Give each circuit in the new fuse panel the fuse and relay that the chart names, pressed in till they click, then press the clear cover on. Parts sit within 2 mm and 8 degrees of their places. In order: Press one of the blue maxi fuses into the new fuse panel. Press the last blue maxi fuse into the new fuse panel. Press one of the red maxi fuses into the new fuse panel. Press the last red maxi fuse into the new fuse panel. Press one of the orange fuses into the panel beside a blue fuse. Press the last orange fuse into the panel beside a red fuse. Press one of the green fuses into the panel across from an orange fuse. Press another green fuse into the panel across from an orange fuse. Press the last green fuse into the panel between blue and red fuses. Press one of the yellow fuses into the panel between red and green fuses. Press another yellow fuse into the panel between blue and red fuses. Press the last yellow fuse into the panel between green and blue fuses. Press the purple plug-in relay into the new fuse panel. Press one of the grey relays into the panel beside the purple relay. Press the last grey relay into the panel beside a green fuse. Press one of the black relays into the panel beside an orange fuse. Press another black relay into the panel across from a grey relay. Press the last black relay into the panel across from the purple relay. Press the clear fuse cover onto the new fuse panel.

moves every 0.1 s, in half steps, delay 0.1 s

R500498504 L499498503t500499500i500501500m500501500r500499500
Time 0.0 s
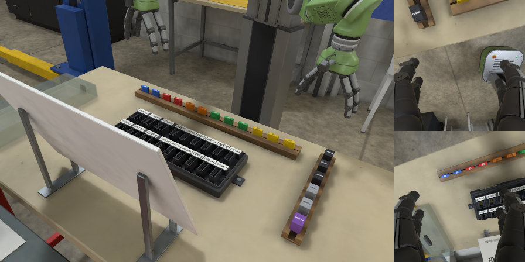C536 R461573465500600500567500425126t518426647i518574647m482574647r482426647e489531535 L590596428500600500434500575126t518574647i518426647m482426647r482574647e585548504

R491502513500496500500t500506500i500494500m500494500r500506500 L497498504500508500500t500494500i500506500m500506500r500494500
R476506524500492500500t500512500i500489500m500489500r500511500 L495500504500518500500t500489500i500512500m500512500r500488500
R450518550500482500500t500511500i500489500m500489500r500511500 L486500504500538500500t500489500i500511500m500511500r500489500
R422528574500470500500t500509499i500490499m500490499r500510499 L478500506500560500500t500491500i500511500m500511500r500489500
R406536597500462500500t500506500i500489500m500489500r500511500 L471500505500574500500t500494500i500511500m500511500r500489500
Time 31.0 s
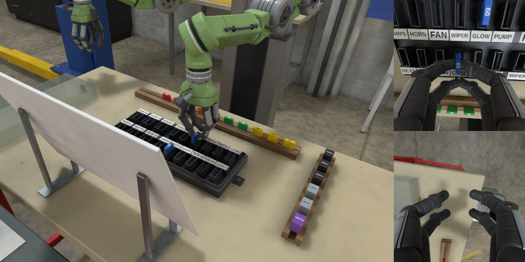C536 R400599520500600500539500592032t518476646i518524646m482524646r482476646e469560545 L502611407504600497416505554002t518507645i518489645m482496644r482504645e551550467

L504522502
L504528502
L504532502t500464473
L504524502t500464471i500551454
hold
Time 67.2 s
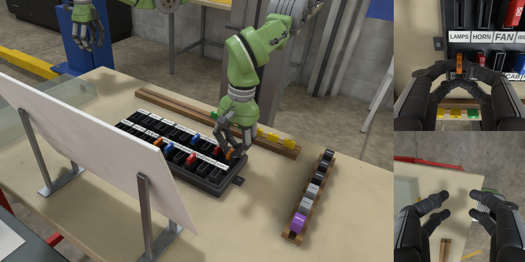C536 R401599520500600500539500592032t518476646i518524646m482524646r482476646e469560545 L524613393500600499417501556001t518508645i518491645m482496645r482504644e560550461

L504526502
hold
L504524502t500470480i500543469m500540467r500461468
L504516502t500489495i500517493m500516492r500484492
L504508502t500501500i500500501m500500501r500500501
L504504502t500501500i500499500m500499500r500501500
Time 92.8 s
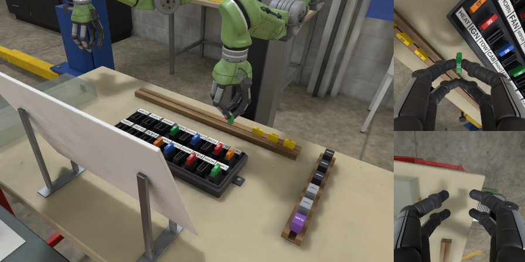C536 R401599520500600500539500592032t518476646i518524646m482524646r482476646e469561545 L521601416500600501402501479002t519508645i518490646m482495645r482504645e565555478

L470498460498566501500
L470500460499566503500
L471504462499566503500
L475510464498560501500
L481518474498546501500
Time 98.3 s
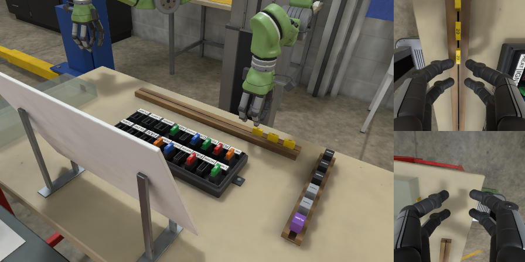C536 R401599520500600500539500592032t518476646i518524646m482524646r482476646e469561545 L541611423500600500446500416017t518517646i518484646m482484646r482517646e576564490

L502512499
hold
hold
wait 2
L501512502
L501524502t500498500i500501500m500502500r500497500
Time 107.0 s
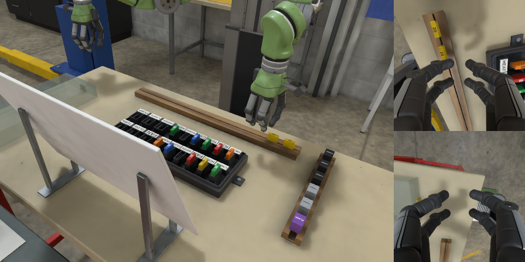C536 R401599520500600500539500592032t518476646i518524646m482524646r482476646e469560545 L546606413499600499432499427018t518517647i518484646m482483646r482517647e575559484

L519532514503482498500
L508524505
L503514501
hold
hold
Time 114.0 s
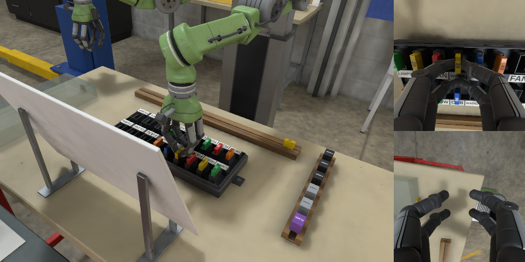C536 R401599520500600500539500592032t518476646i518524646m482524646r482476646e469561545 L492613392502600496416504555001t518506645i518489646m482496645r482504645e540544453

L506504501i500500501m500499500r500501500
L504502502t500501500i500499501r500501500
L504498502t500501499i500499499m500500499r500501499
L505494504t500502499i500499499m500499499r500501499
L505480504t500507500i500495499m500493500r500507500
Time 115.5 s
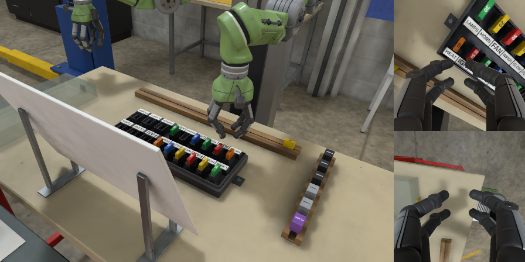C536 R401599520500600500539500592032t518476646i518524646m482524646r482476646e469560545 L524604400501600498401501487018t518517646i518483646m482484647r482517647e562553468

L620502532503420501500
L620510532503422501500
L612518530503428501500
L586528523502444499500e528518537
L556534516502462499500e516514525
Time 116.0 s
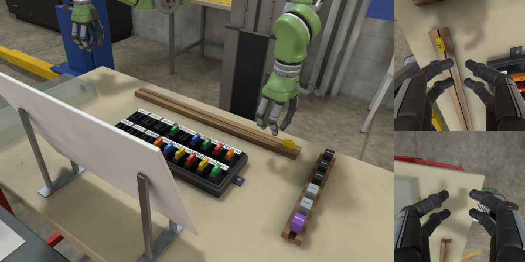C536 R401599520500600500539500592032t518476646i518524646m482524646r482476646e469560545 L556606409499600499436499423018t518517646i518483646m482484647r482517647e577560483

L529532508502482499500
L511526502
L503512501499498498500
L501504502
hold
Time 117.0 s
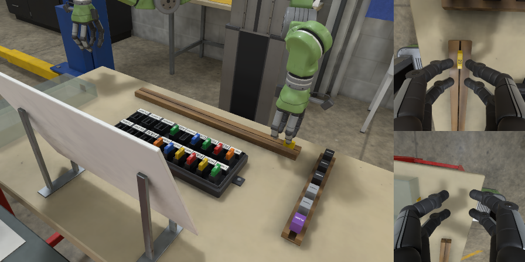C536 R401599520500600500539500592032t518476646i518524646m482524646r482476646e469561545 L561616410500600500445500416016t518515646i518484646m482485647r482515647e578563485

Lt500496500i500504500m500505500r500495500
Lt500496500i500504500m500505500r500495500
Lt500496500i500504500m500505500r500495500
Lt501500500i500500501m500505500r500495500
Lt501493497i500511495m500510495r500490495
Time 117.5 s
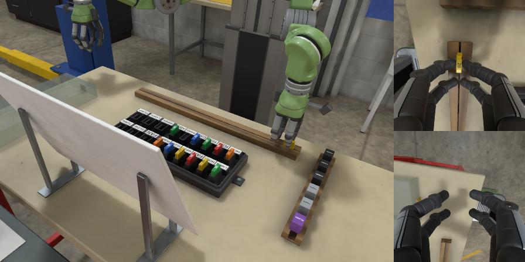C536 R401599520500600500539500592032t518476646i518524646m482524646r482476646e469561545 L561617410500600500445500416007t518510647i518488647m482492647r482508647e578564485

Lt500477487i500533480m500531479r500469479
Lt500464475i500548460m500545459r500455459
Lt500462469i500550453m500548452r500452452
L501500502t500462470r500453453
L501498502t500463471r500453454
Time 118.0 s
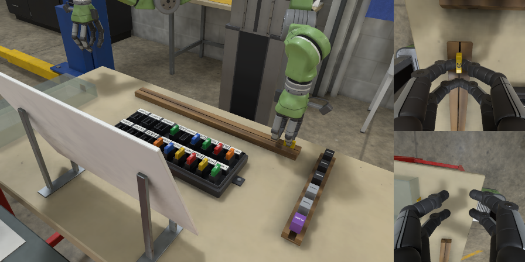C536 R401599520500600500539500592032t518476646i518524646m482524646r482476646e469561545 L561617410500600500445500416002t519507645i518490645m482496645r482504644e578564485

L501490502t500464472i500551453
L501478502m500547454
L501462502
L498450501501502502500
L489444502500508500500
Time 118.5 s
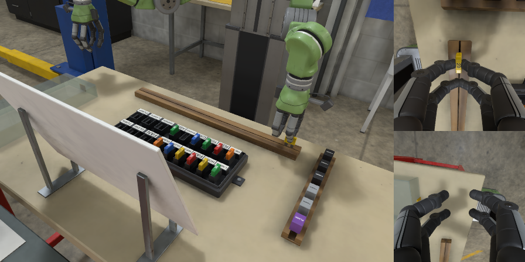C536 R401599520500600500539500592032t518476646i518524646m482524646r482476646e469561545 L561613410500600500445500416002t519507645i518490645m482496645r482504644e578562485

L474446500500520500500
L447456503500538500500
L426470503501552502500
L411484502500562500500
L406494501500566500500
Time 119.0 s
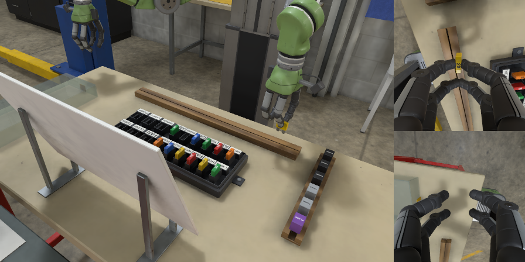C536 R401599520500600500539500592032t518476646i518524646m482524646r482476646e469561545 L551602410500600500427500432002t519507645i518490645m482496645r482504644e575556482

L404498502501568502500
L405498504501568502500
L405498504499566503500
L405500504499566503500
L404500502499566503500
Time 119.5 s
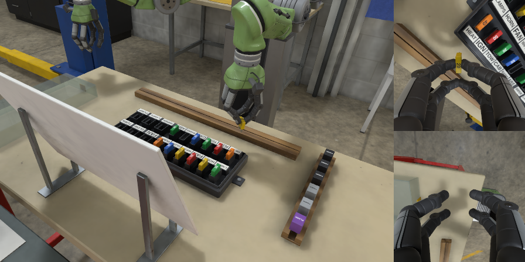C536 R401599520500600500539500592032t518476646i518524646m482524646r482476646e469561545 L523601411500600500400501491002t519507645i518490645m482496645r482504644e563551474

L406500501498568501500
L408504502499566503500
L416510502499560503500
L436516503499546503500
L459520503499530503500
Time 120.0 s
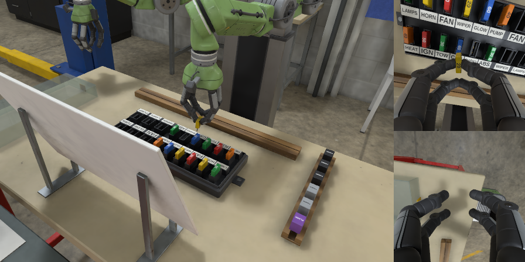C536 R400599520500600500539500592032t518476646i518524646m482524646r482476646e469561545 L499603411501600500411501546002t519507645i518490645m482496645r482504644e550547468

L484520501499514503500
L497516499
hold
Lt499464473i501551453
L503500501i501551453
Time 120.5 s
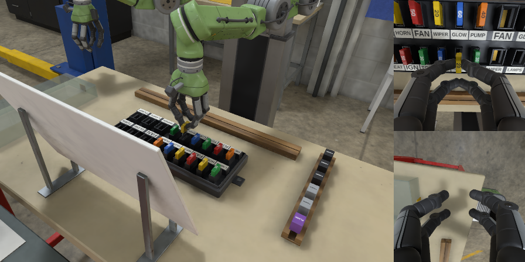C536 R401599520500600500539500592032t518476646i518524646m482524646r482476646e469561545 L495606411500600501416500554002t519507645i518490645m482496645r482504644e549548467

Li501551453
Li501551453
L501498502497504495500i501551453
L501498502495506492500i501551453
L501506502i501551453
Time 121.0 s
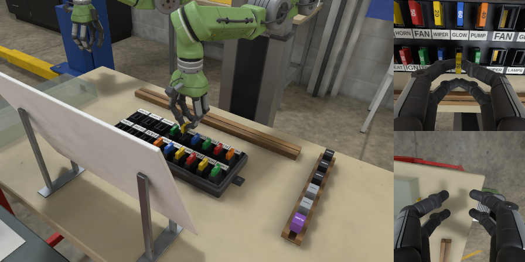C536 R401599520500600500539500592032t518476646i518524646m482524646r482476646e469561545 L495607411502600499417502555002t518507645i518490645m482496645r482504644e548548467

L501514502i501551453
L501516502i501551452
L503516501i501551452
L503516501i501551452
L503514501i501551452
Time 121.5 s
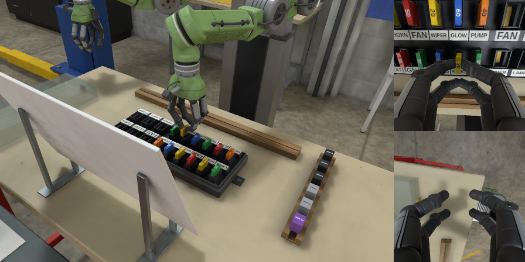C536 R400599520500600500539500592032t518476646i518524646m482524646r482476646e469561545 L495610411504600498417504556002t518507645i518490645m482496645r482504644e548549468

L504512502500500500500i501551452
Li501551452
Li501551452
Li501551452
Li501551452
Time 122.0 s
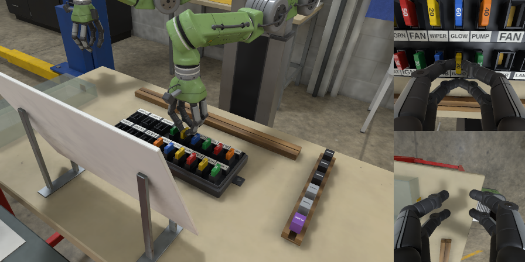C536 R401599520500600500539500592032t518476646i518524646m482524646r482476646e469561545 L495611411504600497417505556002t518507645i518490645m482496645r482504644e548550468

L504506502i501551452
L504512502
L504518502
L504524502t500465473i501551452
L504530502i501551453
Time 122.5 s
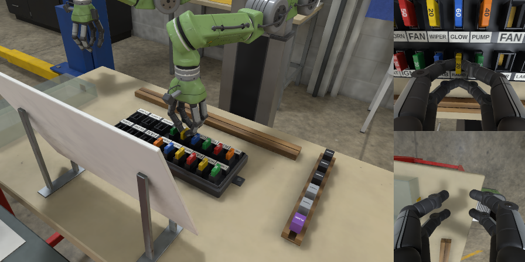C536 R401599520500600500539500592032t518476646i518524646m482524646r482476646e469561545 L495612411503600497417505556002t518507645i518490645m482496645r482504644e548550468

L505532504i501551453
L504526502t501464472i500551455
L504526502
hold
hold
L504516502t500480488i500531482m500529481r500471481
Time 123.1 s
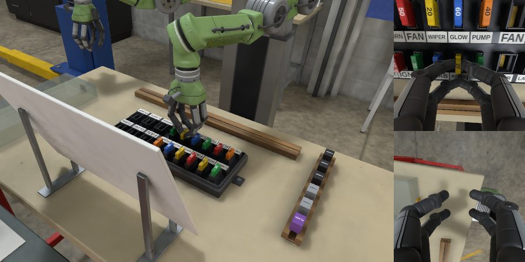C536 R401599520500600500539500592032t518476646i518524646m482524646r482476646e469561545 L495613411503600495417505556001t518507644i518490645m482496645r482504644e548551468

L504508502t499500500i500501500m500501500r500499500
L504504502t500501500i500500501m500499500r500501500
L504502502t500501500i500499501
L504498502t500501499i500500499m500499499r500501499
L505494504t500502499i500499499m500499499r500501499
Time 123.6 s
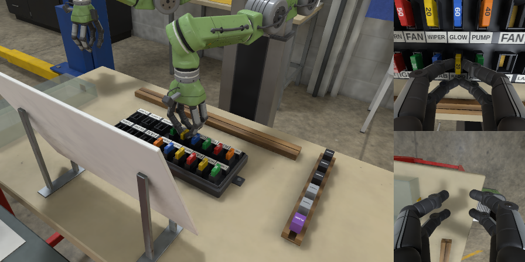C536 R400599520500600500539500592032t518476646i518524646m482524646r482476646e469561545 L495613411504600497417505556007t518509645i518487646m482493645r482507645e548551468

L504480502t500503500i500498499m500498500r500502500
L504464500500498500500m500498500r500502500
L510456494500490500500t500509501i500492500m500488501r500512501
L519462488502478499500t500510501i500491501m500486501r500514501
L533476474502458499500t500509501i500493501r500512501
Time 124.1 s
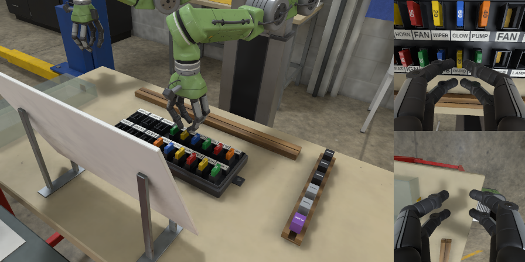C536 R400599520500600500539500592032t518476646i518524646m482524646r482476646e469561545 L496606411504600498415505552019t518517645i518482645m482486645r482514645e548548467

L546490461499440498500t500504501m500494501
L555498455499428498500t500502501r500503501
L556500454499424498500
L557498452497424499500m500499500
L558500453497424499500
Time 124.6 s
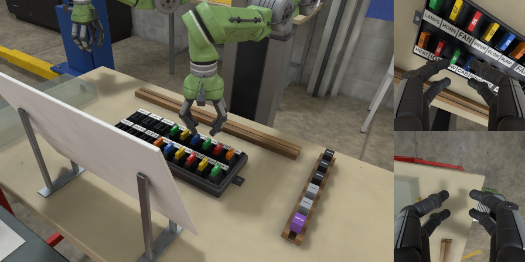C536 R401599520500600500539500592032t518476646i518524646m482524646r482476646e469561545 L508604400506600500400506497031t518523646i518477646m482477647r482524647e552548461

L558498453497424499500
L556498454499424498500
L555498453499424498500
L555500453497424499500
L558500453496424500500
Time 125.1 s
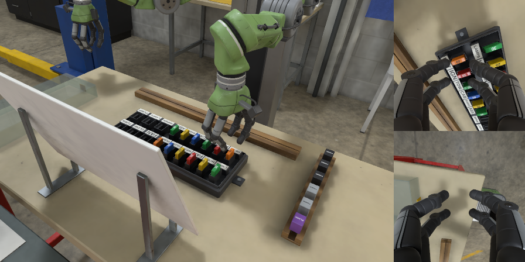C536 R401599520500600500539500592032t518476646i518524646m482524646r482476646e469561545 L521604389506600503420506440031t518523646i518477646m482477647r482524647e555549454

L556500454497424499500
L556496454497424499500
L556498454497424499500
L556498454496424500500
L555498453496424500500
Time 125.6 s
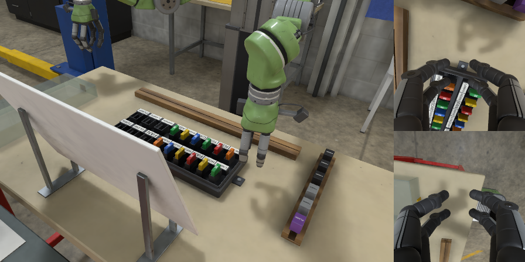C536 R401599520500600500539500592032t518476646i518524646m482524646r482476646e469561545 L536605375503600504483505402031t518523646i518477646m482477647r482524647e562549445

L556498454496424500500
L556498454497424499500
L556498454494422499500
L556498454494424499500
L553504457496426500500
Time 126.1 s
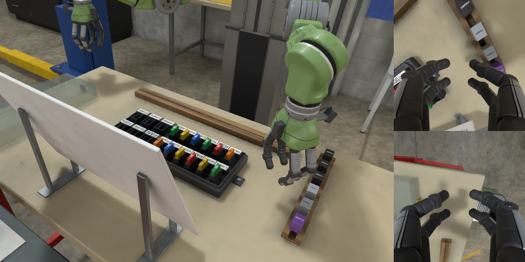C536 R401599520500600500539500592032t518476646i518524646m482524646r482476646e469561545 L550605363501600502550501413031t518523646i518477646m482477647r482524647e568547436

L550510459496432500500
L538518471496448500500
L525520484497466499500
L513518494498482501500
L504512500
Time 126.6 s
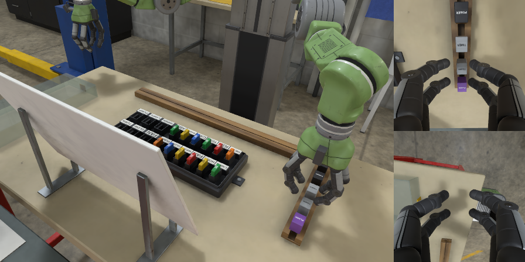C536 R401599519500600500539500592032t518476646i518524646m482524646r482476646e469561545 L560609354500600501583500445031t518523646i518477646m482477647r482524647e571544431

L499506503
L499502503
hold
hold
hold
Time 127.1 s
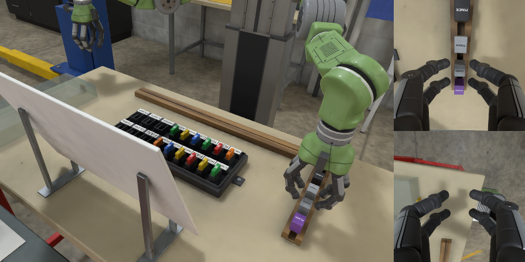C536 R401599520500600500539500592032t518476646i518524646m482524646r482476646e469561545 L560610354500600500584500446031t518523646i518477646m482477647r482524647e572544431

hold
L500496504
hold
hold
L500498504
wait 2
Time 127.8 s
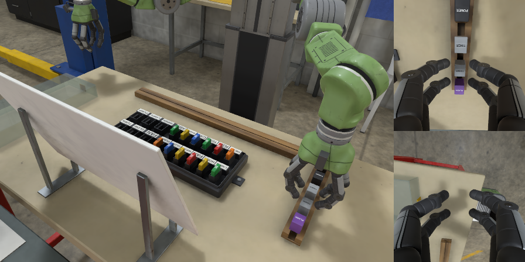C536 R401599520500600500539500592032t518476646i518524646m482524646r482476646e469561545 L560610354500600500584500446031t518523646i518477646m482477647r482524647e572544431

B504500500
B513500500
B525500501
B534500501
B537500501
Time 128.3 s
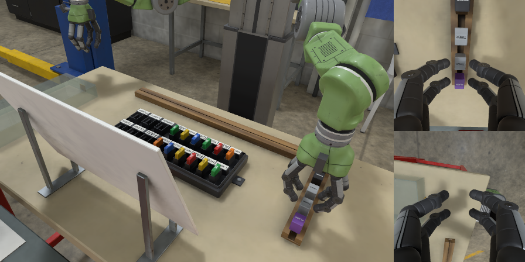C536 R397599513500600500539500592032t518476646i518524646m482524646r482476646e464561537 L556609348500600500584500446031t518523646i518477646m482477647r482524647e567544424

B533500501
B522500501
hold
hold
hold
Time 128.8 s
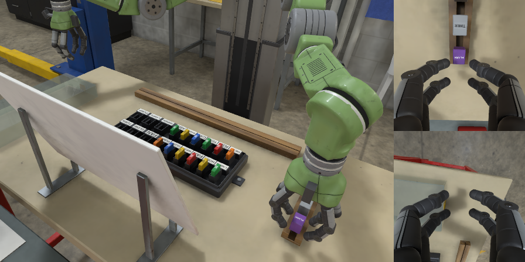C536 R390600502501600501538499592032t518476646i518524646m482524646r482476646e460561529 L550611338500600501584500446031t518523646i518477646m482477647r482524647e562545416

hold
hold
hold
hold
hold
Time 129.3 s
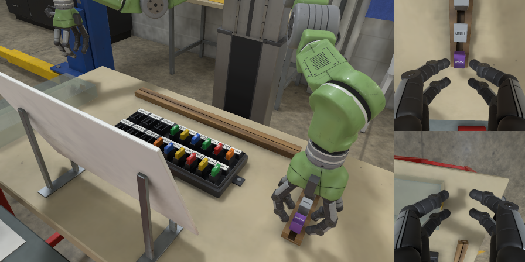C536 R391599503500600500538499592032t518476646i518524646m482524646r482476646e459561529 L550611339500600501584500446031t518523646i518477646m482477647r482524647e562544416

hold
hold
R502498503 L500512504
L498528501500502500500t500498500i500502500m500503500r500497500
L497530499t500495500i500504500m500505500r500495500
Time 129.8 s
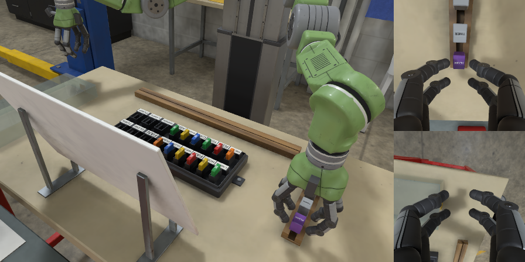C536 R391599504500600500538500592032t518476646i518524646m482524646r482476646e460561529 L551613340500600500584500446030t518523646i518477646m482477647r482523647e562545416

L498520501r500495500
L501508502t500495500i500504500m500505500r500495500
Lt500495500i500504500m500505500r500495500
Lt500495500i500504500m500505500r500495500
Lt500501500i500499500m500505500r500495500
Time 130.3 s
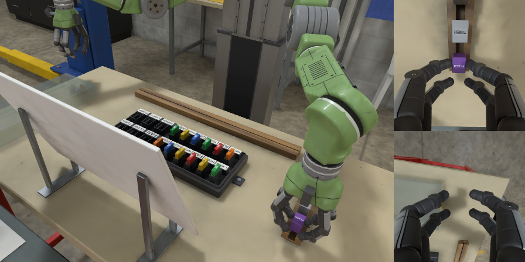C536 R391599504500600500538500592032t518476646i518524646m482524646r482476646e460561529 L551616339500600500584500445019t518516647i518481647m482485647r482515647e562545415

L499498503m500505500r500494500
Lm500505500r500494500
Lm500505500r500494500
Lm500505500r500494500
Lm500505500
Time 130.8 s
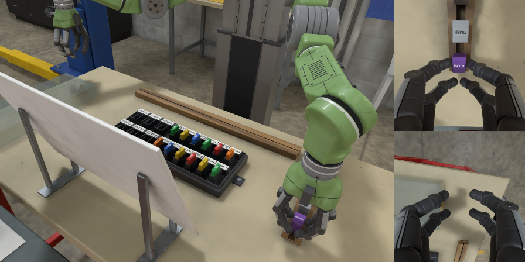C536 R391599504500600500538500592032t518476646i518524646m482524646r482476646e460561529 L551616339500600500584500445022t518518647i518480647m482491647r482508647e562545415

Lt500490497i500513496m500512495r500488494
Lt500474487i500536481m500533477r500466476
Lt500494498i500509497m500511495r500488495
Lt500479489i500531484m500532480r500468479
L502496503t501465477i500547465m500546459r500453458
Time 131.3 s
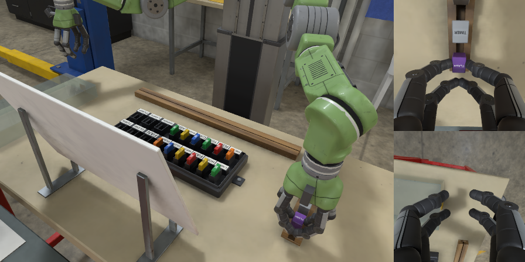C536 R391599504500600500538500592032t518476646i518524646m482524646r482476646e460561529 L551616339500600500584500445017t518515646i518483646m482494646r482505646e562545415

L502488503t501461472i500552457m500550449r500450448
L502476503
L500462504t499463474m500550450
L499450506
L486444511r500450449
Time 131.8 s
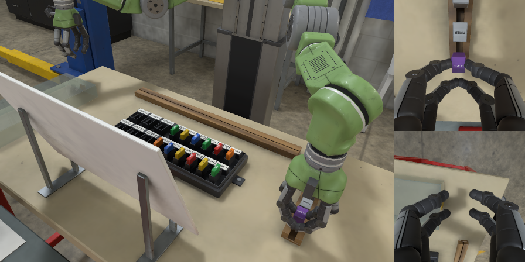C536 R391599504500600500538500592032t518476646i518524646m482524646r482476646e460561529 L551610339500600500584500445015t518513645i518483645m482495646r482504646e562545416

L472446523500500500500
L446456542
L423468558
L408482568
L404492568
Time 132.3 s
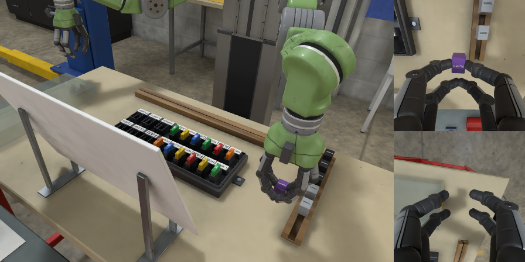C536 R391599504500600500538500592032t518476646i518524646m482524646r482476646e460561529 L538599348500600499584500445015t517513645i518483645m482495646r482504646e558548422

L402500570
L403500571
L405500570
L405500570
L405500570
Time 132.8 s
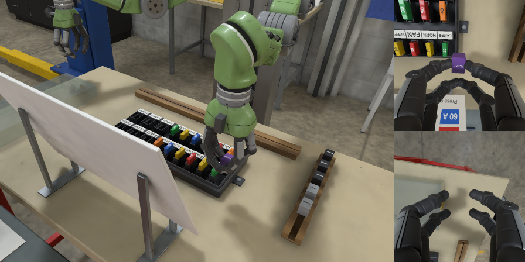C536 R391599504500600500538500592032t518476646i518524646m482524646r482476646e460561529 L510599367500600499584499445015t517513645i518483645m482495646r482504646e545554435

L403498571
L406498569
L406498569
L406498569
L406498569
